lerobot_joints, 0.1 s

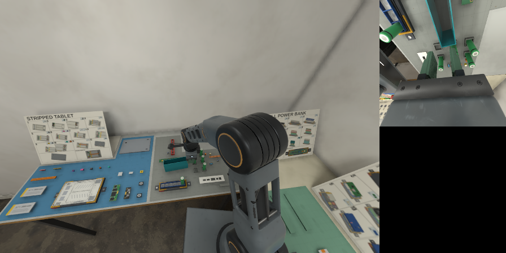R joints -30 21 117 0 42 108, 406 199 927, 0 0 -100, 98 20 0, 30. Torso joints 498. Base. Camera 22 173 1530, 72 6 -69, 8 -100 0
{"j1.pos": -29.8, "j2.pos": 21.2, "j3.pos": 116.8, "j4.pos": 0.2, "j5.pos": 42.2, "j6.pos": 108.4, "grip.pos": 32, "t1.pos": 497.8, "forward.pos": 0.0, "left.pos": 0.0, "turn_left.pos": 0.0}

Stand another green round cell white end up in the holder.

{"j1.pos": -27.0, "j2.pos": 24.8, "j3.pos": 113.2, "j4.pos": -0.2, "j5.pos": 41.9, "j6.pos": 105.8, "grip.pos": 32, "t1.pos": 497.8, "forward.pos": 0.0, "left.pos": 0.0, "turn_left.pos": 0.0}
